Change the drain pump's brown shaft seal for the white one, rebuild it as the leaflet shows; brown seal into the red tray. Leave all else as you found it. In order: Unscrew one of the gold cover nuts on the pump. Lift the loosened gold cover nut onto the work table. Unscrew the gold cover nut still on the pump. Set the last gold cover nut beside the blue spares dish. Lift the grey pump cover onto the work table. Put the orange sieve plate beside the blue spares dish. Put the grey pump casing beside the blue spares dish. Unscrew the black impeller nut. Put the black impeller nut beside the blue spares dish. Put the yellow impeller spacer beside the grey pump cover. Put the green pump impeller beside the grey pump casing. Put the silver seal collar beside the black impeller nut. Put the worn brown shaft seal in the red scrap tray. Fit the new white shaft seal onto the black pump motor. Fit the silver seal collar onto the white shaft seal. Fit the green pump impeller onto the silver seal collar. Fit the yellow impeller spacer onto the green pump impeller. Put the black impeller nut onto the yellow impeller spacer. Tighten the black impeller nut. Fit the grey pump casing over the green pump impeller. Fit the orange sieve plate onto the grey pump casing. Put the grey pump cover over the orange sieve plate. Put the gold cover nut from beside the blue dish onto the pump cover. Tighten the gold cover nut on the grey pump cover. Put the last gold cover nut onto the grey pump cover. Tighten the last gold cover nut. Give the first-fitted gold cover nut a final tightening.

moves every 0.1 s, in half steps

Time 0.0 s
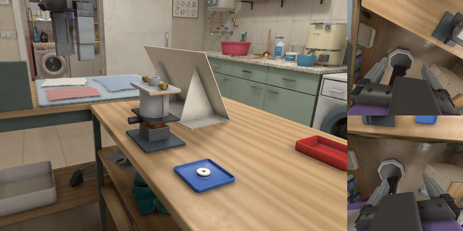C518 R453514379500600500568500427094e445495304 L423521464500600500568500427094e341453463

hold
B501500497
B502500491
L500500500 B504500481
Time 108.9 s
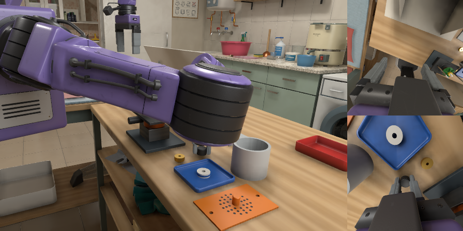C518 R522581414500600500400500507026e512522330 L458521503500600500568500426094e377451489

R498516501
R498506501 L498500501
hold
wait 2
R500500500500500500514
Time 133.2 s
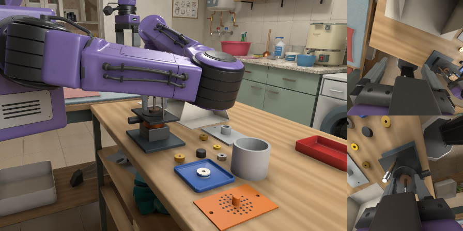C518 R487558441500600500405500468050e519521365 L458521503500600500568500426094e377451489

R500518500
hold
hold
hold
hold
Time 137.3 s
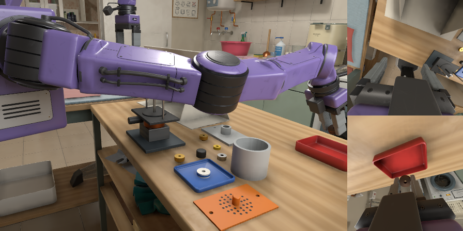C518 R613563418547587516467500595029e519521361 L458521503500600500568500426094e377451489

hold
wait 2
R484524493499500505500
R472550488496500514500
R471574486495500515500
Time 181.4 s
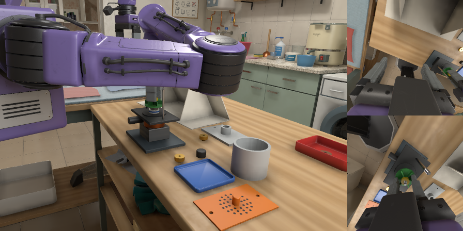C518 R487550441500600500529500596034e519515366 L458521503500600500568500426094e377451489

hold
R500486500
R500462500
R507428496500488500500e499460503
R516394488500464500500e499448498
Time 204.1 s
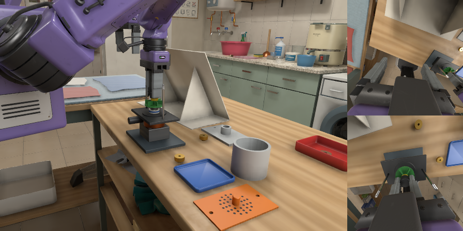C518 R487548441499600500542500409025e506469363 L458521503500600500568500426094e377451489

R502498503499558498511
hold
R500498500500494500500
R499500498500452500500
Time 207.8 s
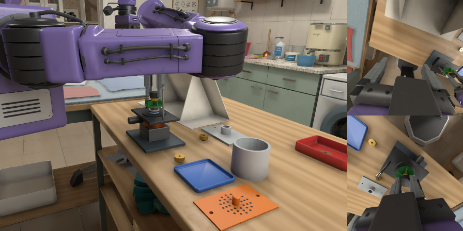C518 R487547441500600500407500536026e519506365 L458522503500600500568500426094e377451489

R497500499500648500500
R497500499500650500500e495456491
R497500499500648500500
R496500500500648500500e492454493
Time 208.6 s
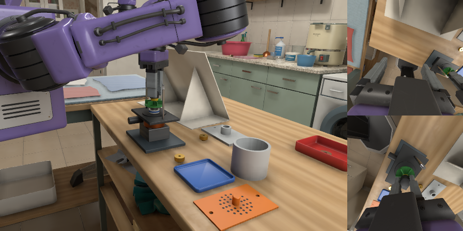C518 R488547441500600500546500589026e516491362 L458521503500600500567500426094e377451489

R496500505500650500500
R496500505500650500500e484456500
R498500504500650500500 L498500504
R499500503500652500500e480452498
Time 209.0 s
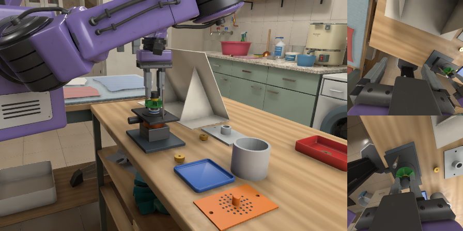C518 R487547441500600500597500526026e514484362 L458521503500600500568500426094e377451489

R500500500500652500500
R499500498500652500500e476452498 L501500497
R499500498500654500500
R497500499500646500500e470452501
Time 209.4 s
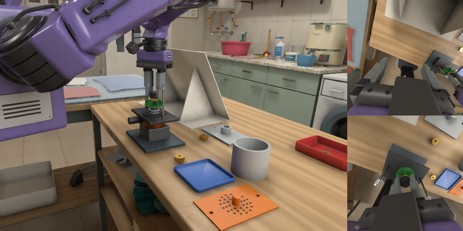C518 R487548441500600500584500445027e510475362 L458521503500600500568500426094e377451489

R498500501500606500500
hold
hold
hold
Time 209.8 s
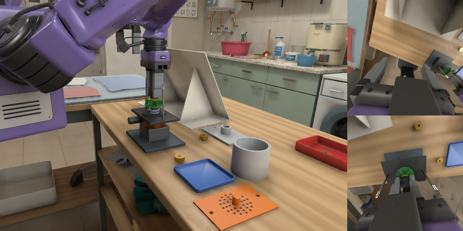C518 R487548441500600500551500414025e507471362 L458521503500600500568500426094e377451489

hold
hold
R498500501500504500500 L498500501
R498500501500512500500
R498500501500542500500
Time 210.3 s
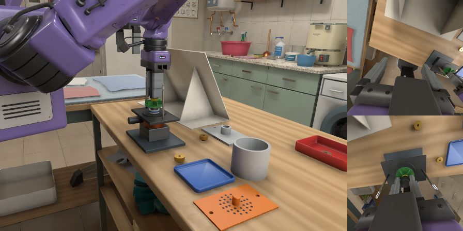C518 R487548441500600500550500413025e507471362 L458521503500600500568500426094e377451489

R498500501500578500500e480472505
R498500501500608500500
R498500501500620500500e466456508
R499498503502624499500e459454509
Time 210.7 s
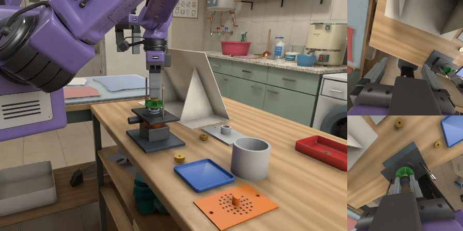C518 R487548441500600500503500400026e503465363 L458521503500600500568500426094e377451489

R499498503500616500500
R499498503499586498500
hold
hold
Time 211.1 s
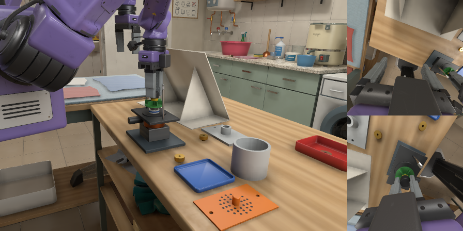C518 R487548441500600500453500412026e497459365 L458521503500600500568500426094e377451489

hold
R503498501502504499500
hold
hold
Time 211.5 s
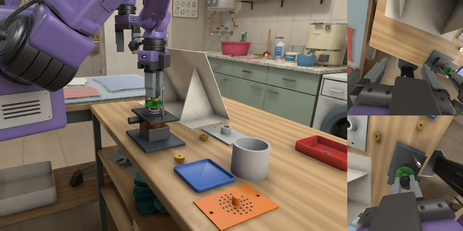C518 R487548441500600500450500413026e496459365 L458521503500600500568500426094e377451489

hold
R501498502500500500513 L502500499
hold
R500500500500500500500
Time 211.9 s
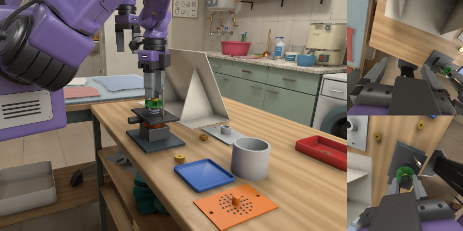C518 R487547441500600500450500413039e496459365 L458521503500600500568500426094e377451489

hold
R499486498e502502492
R500462500e498496485
R509432495e492490470 L498498501
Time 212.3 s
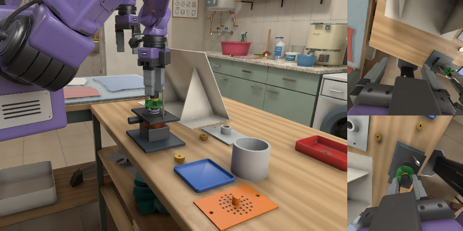C518 R487544441500600500450500413039e497459364 L458521503500600500568500426094e377451489

R524406482500498500500e488488451
R552406461500496500500e494498430
R583424436500494500500e508516413
R611458416500492500500e519534404 L502500499
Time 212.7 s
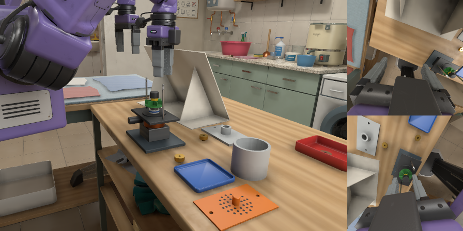C518 R496530435500600501452501412039e496458354 L458521503500600500568500426094e377451489

R627488404498492501500e527550402
R630512401498492501540e528562408
R630526401497492499540e528570415
R626538403497490499540e525574423
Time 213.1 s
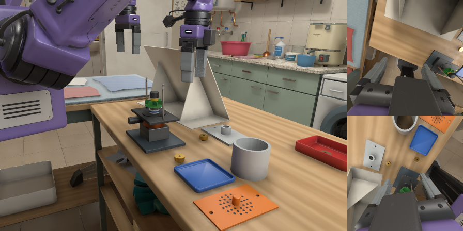C518 R517531419499600501456501410092e500467338 L458521503500600500568500426094e377451489

R626548403497490499500e523578432
R623560405497490499500e519578441
R622568407499492498500e517580449
R613578412499494498500e515578457
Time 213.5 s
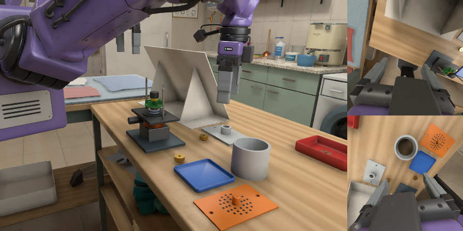C518 R537540404499600501461501408094e504480327 L458521503500600500568500426094e377451489

R599584423499494498500
R574584440
R546572464
R521552484
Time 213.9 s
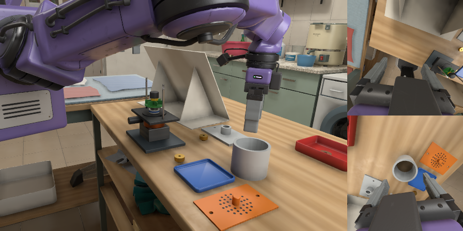C518 R549553395499600501463500407094e505490323 L458521503500600500568500426094e377451489

R506530494
R500512500
hold
hold
hold
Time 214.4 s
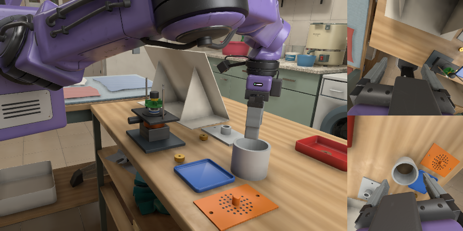C518 R549556395500600500463500407094e506491323 L458521503500600500568500426094e377451489

R500522500
R498544501
R498562501
R500566500e508516507
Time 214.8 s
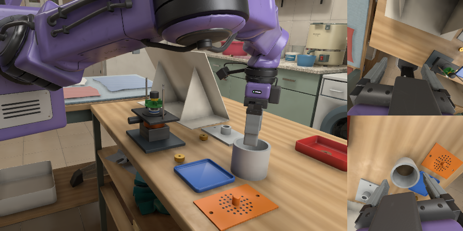C518 R549561395500600500463500407094e507492324 L458521503500600500568500426094e377451489

R500556500e507516505
R500542500e506514503
R500522500
R500510500
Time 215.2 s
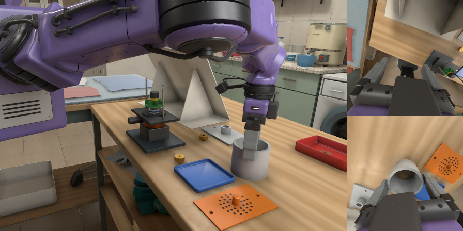C518 R549569395500600500463500407094e508494324 L458521503500600500568500426094e377451489

hold
hold
hold
R500500500500500500460
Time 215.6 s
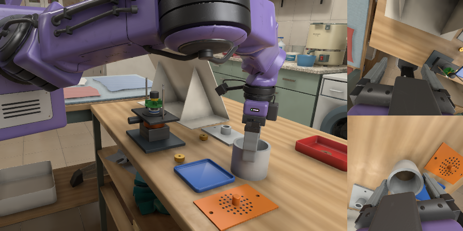C518 R549570395500600500463500407091e508494324 L458521503500600500568500426094e377451489

R500500500500500500460
R500500500500500500490
R500500500500500500490
R498484501500500500490
R497458502
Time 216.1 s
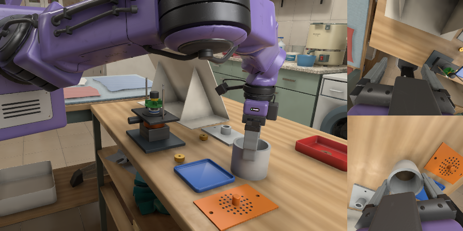C518 R549569395500600500463500407086e508494324 L458521503500600500568500426094e377451489

R485422511500496500500
R465388527500492500500e489466501
R442370544500486500500e487450510
R421366559498484501500e487436521
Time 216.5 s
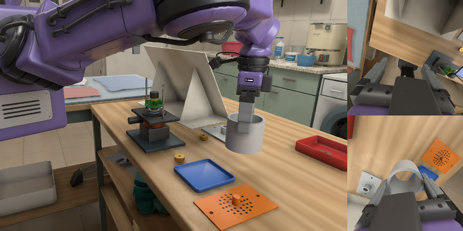C518 R543551399500600501467501406086e506490324 L458521503500600500568500426094e377451489

R406376570498482501500
R396386576498480501500 L500500500
R390396581500480500500e480418550
R383404585500478500500e477418557
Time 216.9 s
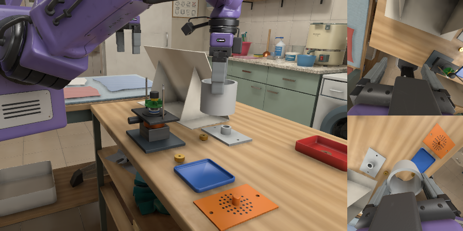C518 R527533411501600500477500403086e503477330 L458521503500600500568500426094e377451489

R380410589500478500500e475422565
R375418592501478502500e470422572
R373426596501480502500e466426582 L498500501
R369434598501480502500e462430586
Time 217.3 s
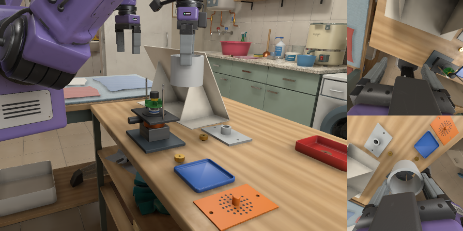C518 R507519426501600500489500401086e498464341 L458521503500600500568500426094e377451489

R373452593501484502500e463440588
R383472585501486502500e467454583
R407500567501490502500e479472567
R441522543e492490546
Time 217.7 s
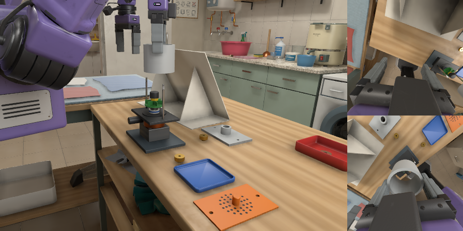C518 R489515439501600500496500400086e493455354 L458521504500600500568500426094e377451489

R471530521e502500524
R491522508
hold
hold
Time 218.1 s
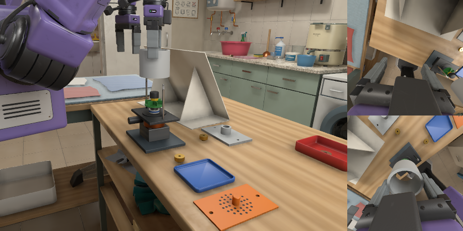C518 R487519441500600500497500400086e493455357 L458521503500600500568500426094e377451489

hold
R498526501
R500552500
R500576500
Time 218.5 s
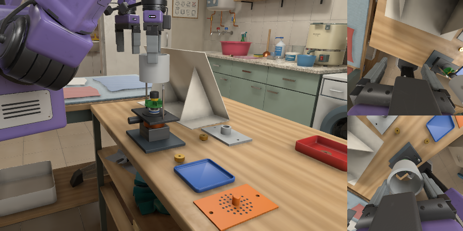C518 R487524441500600500497500400086e494456358 L458521503500600500568500426094e377451489

R500582500e524520514
R500586500e526524517
R499586498e526524517
R499578498e520522519
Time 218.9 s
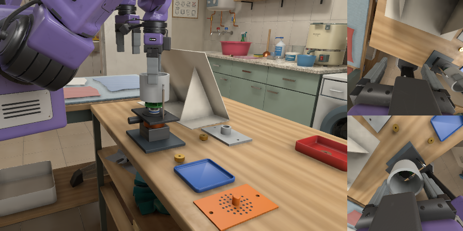C518 R487538441500600500497500400086e498459361 L458521503500600500568500426094e377451489

R499568498e517518518
R499554498500500500500e513516515
R499540498
R500524500
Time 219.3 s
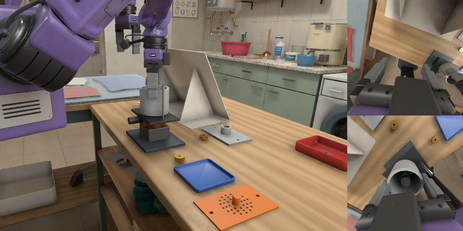C518 R487547441500600500497500400086e500462363 L458521503500600500568500426094e377451489

hold
hold
hold
R498502501500500500510
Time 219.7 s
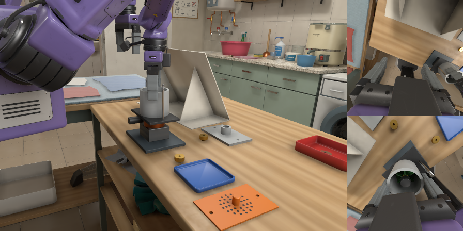C518 R487548441500600500497500400086e500462364 L458521503500600500568500426094e377451489

hold
hold
hold
R500484500
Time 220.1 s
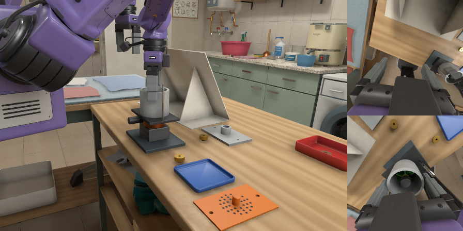C518 R487548441500600500497500400094e500462364 L458521503500600500568500426094e377451489

R502458499
R505428493500502500500
R512406477500506500500e479480452
R529410446500516500500e483488422
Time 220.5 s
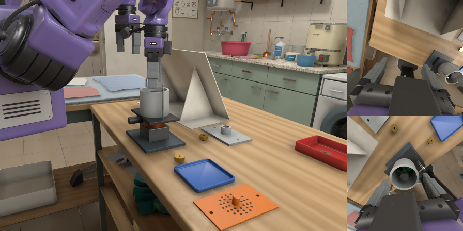C518 R488536439500600500495500400094e498460360 L458521504500600500568500426094e377451489

R553434408500530500500e494510388
R571470374498540501500e515550360
R582502357498548501500e530594347
R584526353498552501460e537636350
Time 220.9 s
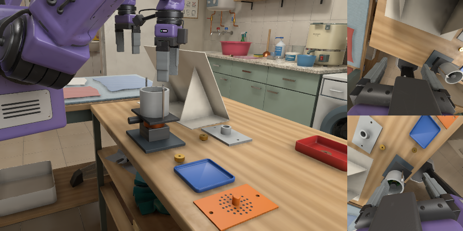C518 R499531420500600501473501404094e499466339 L458521503500600500568500426094e377451489

R582542354497556499460e532672358
R580554358497558499460e517700373
R579562360497558499476e498718391
R570560380497552499500
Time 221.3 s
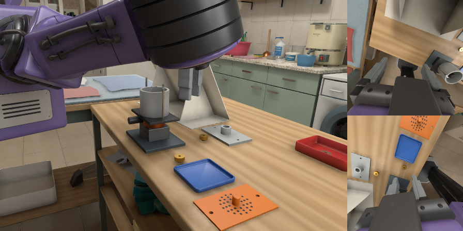C518 R512539397499600502445501417036e503497317 L458521503500600500568500426094e377451489

R551548409496538498500e469620446 Le498502501
R533532437496526498500e474560466 L500500500
R521522456495518499500e476530474
R519518464497516499500e478520478
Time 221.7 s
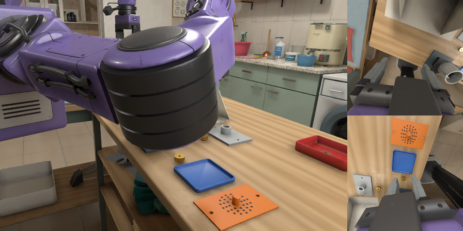C518 R518545387500600501433500426036e498513309 L458521503500600500568500426094e377451489

R520518466497514499500
R520520466499514498500
R518520467497514499500
R520520466500514500500
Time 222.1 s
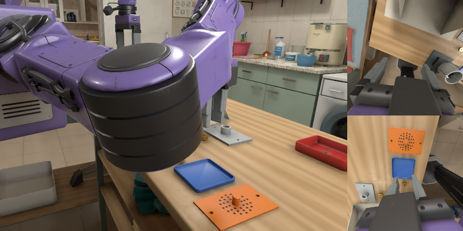C518 R521548381500600500427500432036e495516306 L458521503500600500568500426094e377451489

R533538444500524500500 L498500501
R550562414500534500500
R559584397500538500500
R555592399500536500500
